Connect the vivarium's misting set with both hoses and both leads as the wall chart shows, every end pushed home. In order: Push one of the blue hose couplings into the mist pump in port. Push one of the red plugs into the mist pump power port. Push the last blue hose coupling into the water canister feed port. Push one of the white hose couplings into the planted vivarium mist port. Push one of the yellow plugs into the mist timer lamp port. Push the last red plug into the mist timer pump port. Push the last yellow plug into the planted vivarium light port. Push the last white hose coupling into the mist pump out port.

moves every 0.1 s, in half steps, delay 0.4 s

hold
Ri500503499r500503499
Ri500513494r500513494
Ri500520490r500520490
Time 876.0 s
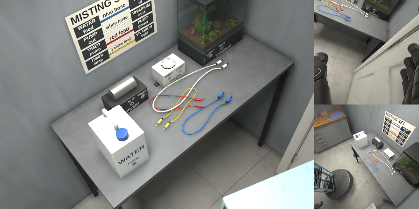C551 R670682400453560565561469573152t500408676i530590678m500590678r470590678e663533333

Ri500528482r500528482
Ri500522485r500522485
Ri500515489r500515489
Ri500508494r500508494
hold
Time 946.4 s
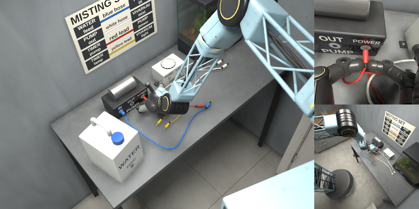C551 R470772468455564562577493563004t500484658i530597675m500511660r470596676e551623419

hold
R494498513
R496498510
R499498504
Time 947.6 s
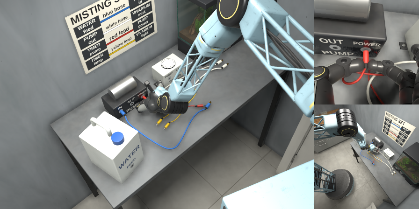C551 R469772469455564562577493563004t500484657i530595676m500512660r470595676e551623419

R487500518
hold
R489500516
R494498511
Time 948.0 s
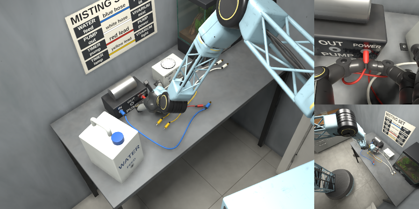C551 R468772470455564562577493563005t500484657i530595676m500512659r470595676e550623419

R499498506
R502498500
R505496495
R505498495
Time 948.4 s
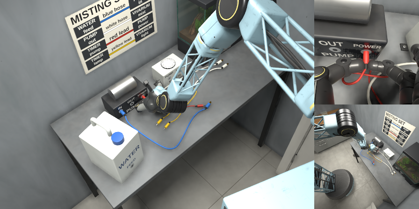C551 R468772470455564562577493563005t500484657i530595676m500512659r470595676e550623419

Ri500499500m500476485
hold
hold
R500500500t500513492i500503499m500479486r500503499
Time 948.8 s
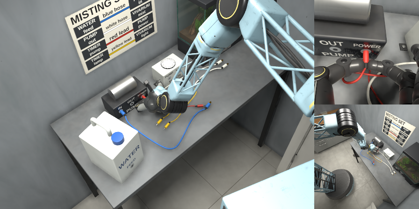C551 R469771469455564562577493563004t500484658i530595676m500511660r470595676e550623419

R500500502t500504497i500513493m500492493r500513494
Rt500494499i500525485m500507498r500522487
R500498502t500490500m500513499r500521486
R500496500t500489501i500515490m500515501r500516489
R503490496t500493501i500510492m500509502r500511492
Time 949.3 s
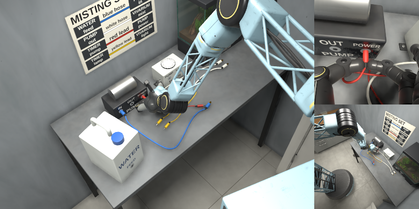C551 R469771469455564562577493563004t500484658i530595676m500511661r470595676e550622419

R514480488500502500500t500497500r500507495
R528470478500508500500
R545466475500524500500
R559468476500542500500
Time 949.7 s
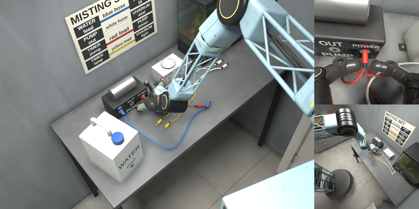C551 R469771469455564562577493563021t500477658i530618662m500521659r470618662e551622419

R567474479500552498500r500502498
R570482482501556496500
R569486486501558496500
R569490488499558496500
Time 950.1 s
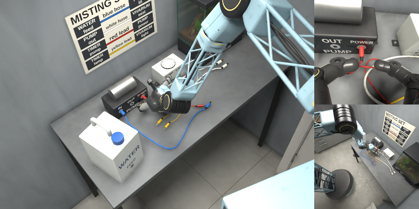C551 R475765466460564566582493557027t500474658i530624657m500524660r470623658e552616419

R569494490499558496500
R567496489499558496500
R569498488499558496500
R569500488499558496500
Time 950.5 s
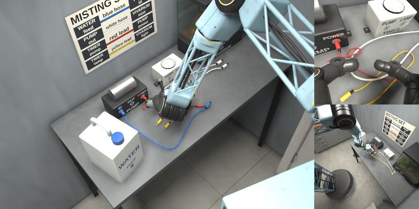C551 R492760462493564576598493516027t500474658i530625657m500524660r470623659e547611417

R571502488496558497500
R571504488496558497500
R573510488498556498500
R571516490498552498500
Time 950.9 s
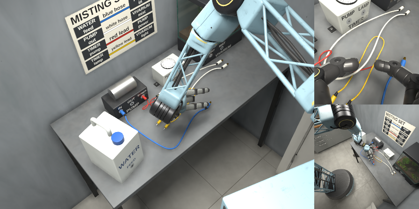C551 R508759459525565571596491474027t500474658i530625657m500524660r470623659e547613417

R560522496498536498500
R547528500498518500500
R526518500
hold
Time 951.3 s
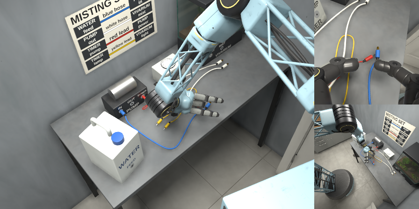C551 R522760457549566557581489442027t500474658i530625657m500524660r470623659e551617419

hold
R500500500
R504504503
R514516513
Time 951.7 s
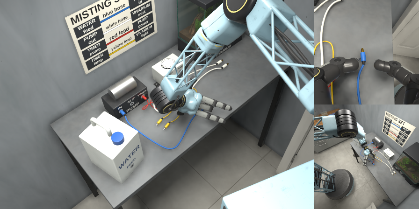C551 R532765456558566547570488429027t500474658i530625657m500524660r470623659e555622420

R525530522
R535544532500498498500
R538550537
R528544525500498500500
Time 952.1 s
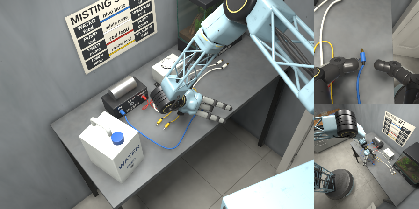C551 R532765457558566547570488429027t500474658i530625657m500524660r470623659e555622420

R514532511
R507522495
R506514489
R503506482
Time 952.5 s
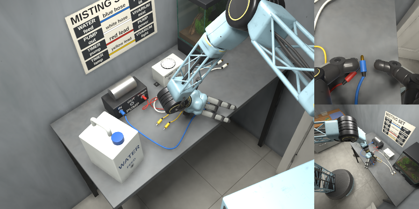C551 R539774463559566547570487430027t500474658i530625657m500524660r470623659e558629421

R501502480
R496500479
R493500483
R493500493
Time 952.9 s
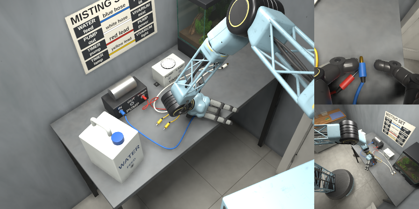C551 R541779463559566547570487430027t500474658i530625657m500524660r470623659e558633421

R495502503
hold
R500502502
hold
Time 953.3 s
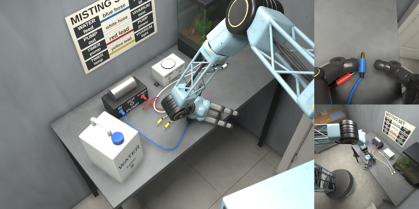C551 R541780459558566547570488430027t500474658i530625657m500524660r470623659e557633421

Rt500500501
hold
R496502497
R493504495
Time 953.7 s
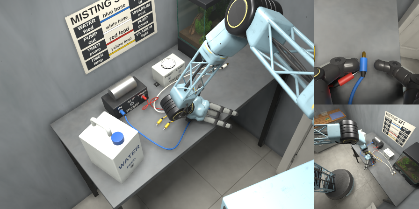C551 R540780460559566547570488430027t500474657i530625657m500524660r470623659e557633421

hold
Rt500499501
hold
Rt500498501
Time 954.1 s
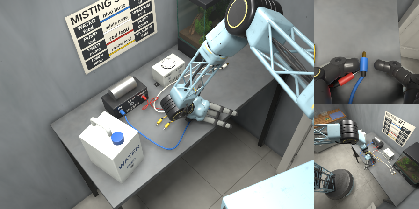C551 R540780459558566547570488430026t500475658i530625657m500524660r470623659e556633421

hold
Rt500500501m500498500r500502498
Rt500504500m500494499
hold
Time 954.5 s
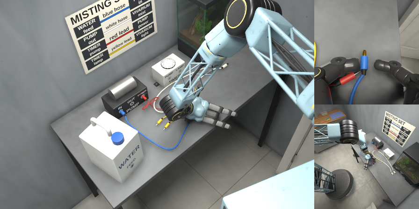C551 R539780459558566547570488430026t500475658i530625657m500524660r470623659e556633421

Rt500504500m500495500
R500504498t500503500m500495500
Rt500503500m500495500
Rt500503500m500495500
Rt500504500m500495500
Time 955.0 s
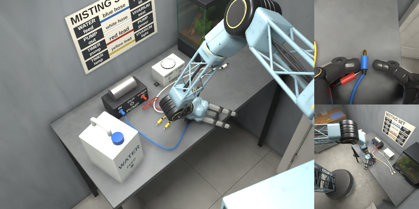C551 R539780459558566547570488430020t500477658i530625657m500520660r470622659e556633421

Rt500504500m500495500
Rt500501499i500500501m500496498
Rt500506496i500494505m500488493r500499500
Rt500511493i500493506m500481487r500496504
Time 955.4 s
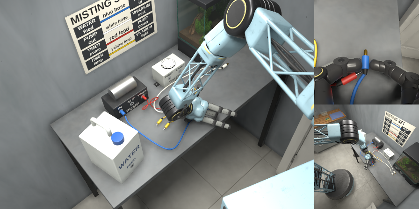C551 R539780459558566547570488430011t500480658i530625657m500514660r470622660e556634421

Rt500513492i500490508m500479486r500493506
Rt500515492i500493505m500477485r500493505
Ri500496503r500493505
Ri500498501r500493505
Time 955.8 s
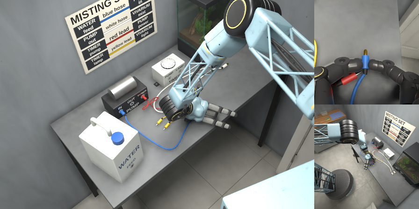C551 R539780459558566547570488430008t500481658i530624657m500512660r470621660e556634421

Rr500493505
R500500498
R498482489498498500500i500503498r500497502
R490462478498496500500t500513493m500479487r500501499
